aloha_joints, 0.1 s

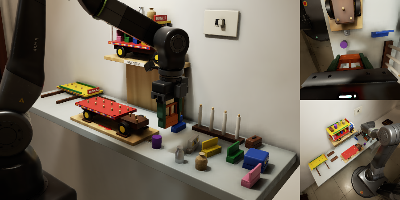R joints 26 25 94 0 62 -115, 415 -248 888, 0 0 -100, 100 -3 0, 60. Torso joints 334. Base. Camera -253 -732 1222, 73 61 -32, 64 -77 1
[0.457, 0.428, 1.633, -0.002, 1.081, -1.999, 0.54, 0.334, 0.000, 0.000, 0.000]

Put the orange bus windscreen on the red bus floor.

[0.362, 0.343, 1.659, 0.001, 1.143, -1.906, 0.45, 0.334, 0.000, 0.000, 0.000]
